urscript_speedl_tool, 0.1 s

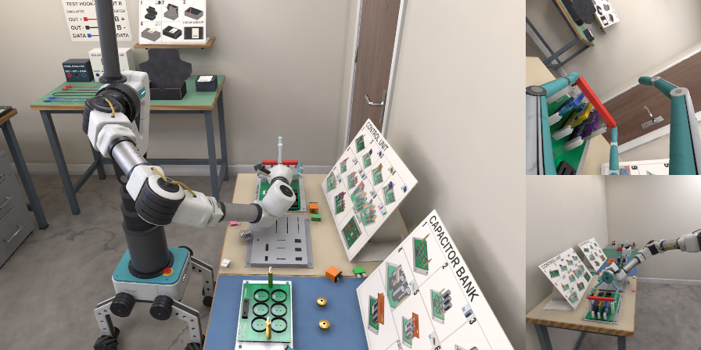R 50 665 1274, 4 0 100, 87 -49 -3, 136, tips 0 -80 199, 54 31 202, -69 42 200. Base. Camera 799, -1 51 86, 100 2 0

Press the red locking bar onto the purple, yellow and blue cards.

speedl(in_tool([-0.016, -0.009, -0.002, 0.00, 0.00, 0.00]), a=5)
rq_move(74)
set_thumb([0.000, -0.029, -0.001])
set_index([0.036, 0.018, 0.000])
set_middle([-0.039, 0.031, 0.000])
set_base([0.000, 0.000, 0.00])
